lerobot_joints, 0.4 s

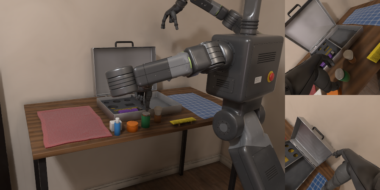R joints 115 27 -80 69 -102 90 -139, 586 -150 488, 0 0 -100, 100 0 0, 96, tips 15 -12 123, 23 106 124, 6 106 125, -10 40 66, -22 39 60. L joints 56 68 -75 131 45 -56 43, 372 202 114, 0 0 -100, -89 46 0, 54, tips 15 -12 125, 24 -81 126, 6 -82 125, -10 -40 66, -22 -39 60. Torso joints 357. Base. Camera -552 1003 560, 73 -61 -30, -63 -77 4
{"right_j1.pos": 114.5, "right_j2.pos": 26.5, "right_j3.pos": -79.9, "right_j4.pos": 69.0, "right_j5.pos": -102.2, "right_j6.pos": 89.9, "right_j7.pos": -138.6, "right_grip.pos": 100, "right_thumb_x.pos": 15.1, "right_thumb_y.pos": -12.3, "right_thumb_z.pos": 123.0, "right_index_x.pos": 23.2, "right_index_y.pos": 105.5, "right_index_z.pos": 124.3, "right_middle_x.pos": 6.1, "right_middle_y.pos": 106.3, "right_middle_z.pos": 125.3, "right_ring_x.pos": -9.8, "right_ring_y.pos": 40.2, "right_ring_z.pos": 66.3, "right_little_x.pos": -21.5, "right_little_y.pos": 38.6, "right_little_z.pos": 59.9, "left_j1.pos": 55.9, "left_j2.pos": 68.3, "left_j3.pos": -75.3, "left_j4.pos": 131.3, "left_j5.pos": 44.8, "left_j6.pos": -55.9, "left_j7.pos": 43.4, "left_grip.pos": 56, "left_thumb_x.pos": 15.0, "left_thumb_y.pos": -12.3, "left_thumb_z.pos": 124.6, "left_index_x.pos": 23.8, "left_index_y.pos": -80.7, "left_index_z.pos": 125.6, "left_middle_x.pos": 6.0, "left_middle_y.pos": -81.6, "left_middle_z.pos": 125.2, "left_ring_x.pos": -9.7, "left_ring_y.pos": -39.6, "left_ring_z.pos": 65.6, "left_little_x.pos": -21.6, "left_little_y.pos": -38.6, "left_little_z.pos": 59.5, "t1.pos": 356.8, "forward.pos": 0.0, "left.pos": 0.0, "turn_left.pos": 0.0}

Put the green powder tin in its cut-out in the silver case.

{"right_j1.pos": 114.5, "right_j2.pos": 26.5, "right_j3.pos": -79.9, "right_j4.pos": 69.0, "right_j5.pos": -102.2, "right_j6.pos": 89.9, "right_j7.pos": -138.6, "right_grip.pos": 100, "right_thumb_x.pos": 14.9, "right_thumb_y.pos": -12.0, "right_thumb_z.pos": 123.1, "right_index_x.pos": 22.6, "right_index_y.pos": 105.6, "right_index_z.pos": 124.3, "right_middle_x.pos": 5.4, "right_middle_y.pos": 106.3, "right_middle_z.pos": 125.3, "right_ring_x.pos": -9.8, "right_ring_y.pos": 40.2, "right_ring_z.pos": 66.2, "right_little_x.pos": -21.3, "right_little_y.pos": 38.6, "right_little_z.pos": 59.9, "left_j1.pos": 55.1, "left_j2.pos": 67.7, "left_j3.pos": -75.7, "left_j4.pos": 130.4, "left_j5.pos": 44.1, "left_j6.pos": -54.9, "left_j7.pos": 42.9, "left_grip.pos": 56, "left_thumb_x.pos": 15.2, "left_thumb_y.pos": -12.0, "left_thumb_z.pos": 124.6, "left_index_x.pos": 23.8, "left_index_y.pos": -81.0, "left_index_z.pos": 125.6, "left_middle_x.pos": 6.0, "left_middle_y.pos": -81.7, "left_middle_z.pos": 125.2, "left_ring_x.pos": -9.7, "left_ring_y.pos": -39.6, "left_ring_z.pos": 65.7, "left_little_x.pos": -21.4, "left_little_y.pos": -38.7, "left_little_z.pos": 59.6, "t1.pos": 356.8, "forward.pos": 0.1, "left.pos": 0.0, "turn_left.pos": 0.0}
